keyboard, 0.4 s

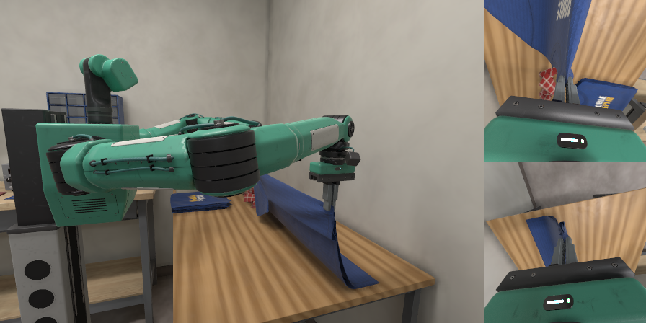R 241 212 598, 0 100 0, -96 0 -28, 4. L 63 212 1203, 0 100 0, -96 0 -28, 4. Base. Camera 477, 0 15 99, 100 -1 0

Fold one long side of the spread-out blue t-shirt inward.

R> a22 f17 s7 x2 L> a23 f16 s7 x4
